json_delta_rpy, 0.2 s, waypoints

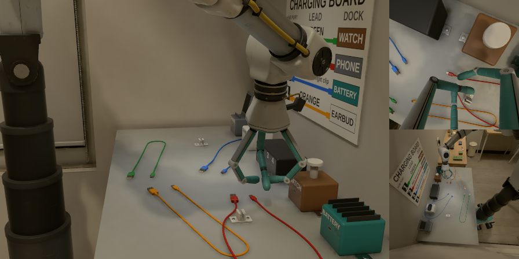R 424 -398 30, 7 16 -98, -37 -91 -18, 37, tips 0 45 161, 13 8 168, -13 7 167. Base. Camera -10 -1019 362, 40 88 -27, 91 -42 0

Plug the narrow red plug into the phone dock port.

{"arm": {"position": {"x": -3.8, "y": 4.3, "z": -13.2}, "grip": 0.24, "thumb": {"thumb_x": 0.0, "thumb_y": 7.8, "thumb_z": -5.8}, "index": {"index_x": -0.1, "index_y": -0.2, "index_z": -0.1}, "middle": {"middle_x": -0.4, "middle_y": 0.7, "middle_z": 0.0}}, "base": {"forward": 0.0, "left": 0.1, "turn_left": 0.0}}
